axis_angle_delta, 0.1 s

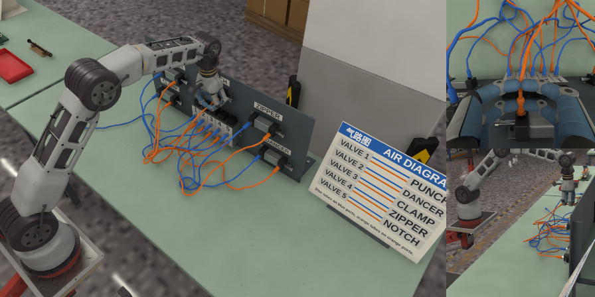R 972 -64 253, 4 0 -100, 1 100 0, 0, tips 19 -7 130, 18 8 131, -18 11 131, -18 -11 131. Base. Camera 278 -740 1089, 50 45 -74, 65 -76 -2

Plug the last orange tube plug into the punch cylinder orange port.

rotation: 0.18 0.94 0.30 0.1; thumb: 0.0 -0.4 -0.1; index: 0.0 0.2 -0.2; middle: 0.0 0.0 -0.3; ring: 0.0 0.1 -0.3
